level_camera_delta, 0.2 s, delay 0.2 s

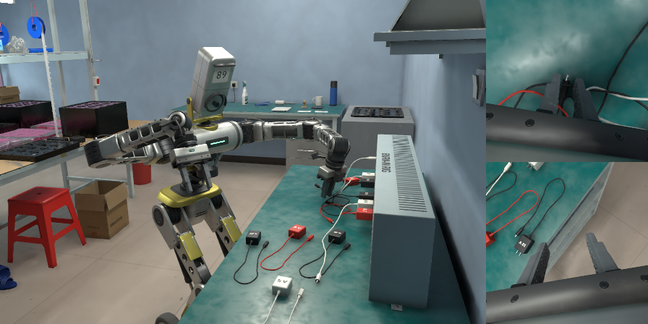R -139 400 1176, 28 84 -46, -85 0 -52, 54. L 309 565 1536, -16 97 20, 79 0 61, 20. Base. Camera 605, -1 27 96, 100 3 0

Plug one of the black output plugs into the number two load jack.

R500500500 L494524506500500500500 B500500500
